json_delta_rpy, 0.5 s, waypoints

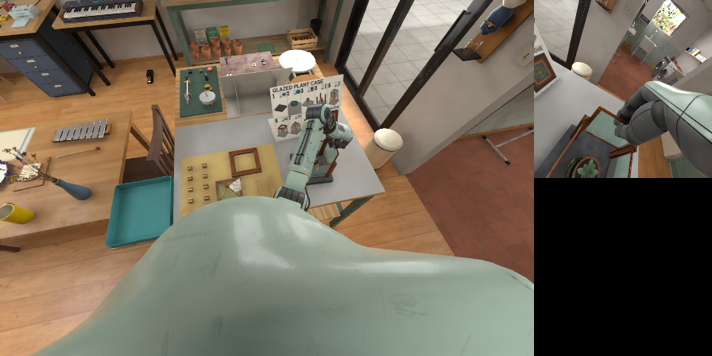R 561 -450 208, 1 -5 -100, -15 -99 5, 0, tips 19 46 148, 30 62 150, 8 63 149, -13 51 68. Camera 92 -15 934, 45 -11 -89, -23 -97 0

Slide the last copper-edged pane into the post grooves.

{"arm": {"position": {"x": -0.3, "y": 0.4, "z": -66.4}, "rotation": {"roll": -0.1, "pitch": -0.2, "yaw": 0.0}, "thumb": {"thumb_x": 3.4, "thumb_y": 19.9, "thumb_z": -7.0}, "index": {"index_x": -2.4, "index_y": -11.1, "index_z": -4.8}, "middle": {"middle_x": -0.5, "middle_y": -8.6, "middle_z": -4.3}, "ring": {"ring_x": 0.0, "ring_y": -0.8, "ring_z": 0.5}}}
